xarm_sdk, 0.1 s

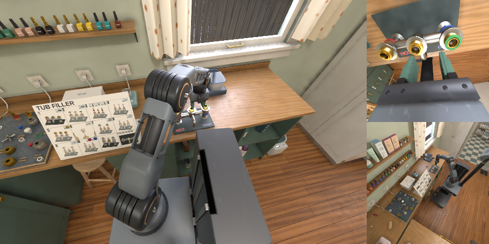R -195 -482 153, 1 0 -100, -99 -13 -1, 48. Base. Head -95 52. Camera -67 91 740, -5 -61 -79, -100 9 0
arm.set_servo_cartesian([-195.0, -481.5, 153.3, -179.7, 0.2, -82.7])
arm.set_gripper_position(438)
base.move(0.0, 0.0, 0.0)
head.move(-94.9, 51.9)

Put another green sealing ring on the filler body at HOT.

arm.set_servo_cartesian([-138.0, -456.8, 169.2, -179.5, 0.7, -84.3])
base.move(-0.1, 0.0, 0.0)
head.move(-94.8, 52.0)
